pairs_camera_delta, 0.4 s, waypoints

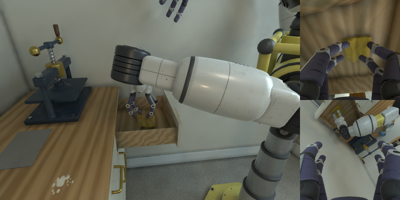R 87 -486 909, -55 77 30, -41 7 -91, 202, tips 29 -117 235, 29 116 235, -29 116 235, -29 -116 235. L -60 87 1168, 1 93 37, 100 3 -9, 63, tips 29 75 235, 29 -13 235, -29 -38 234, -29 50 234. Camera 1350, -1 -89 -46

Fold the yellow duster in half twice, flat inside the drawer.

R: position x=+0 y=+0 z=+0 rotation rx=+0.1 ry=+0.1 rz=+0.0 thumb thumb_x=+0 thumb_y=+0 thumb_z=+0 index index_x=+0 index_y=+0 index_z=+0 middle middle_x=+0 middle_y=+0 middle_z=+0 ring ring_x=+0 ring_y=+0 ring_z=+0 | L: position x=+10 y=+6 z=-13 rotation rx=+2.4 ry=-2.7 rz=-1.8 grip=+1 thumb thumb_x=+0 thumb_y=+0 thumb_z=+0 index index_x=+0 index_y=+0 index_z=+0 middle middle_x=+0 middle_y=+0 middle_z=+0 ring ring_x=+0 ring_y=+0 ring_z=+0
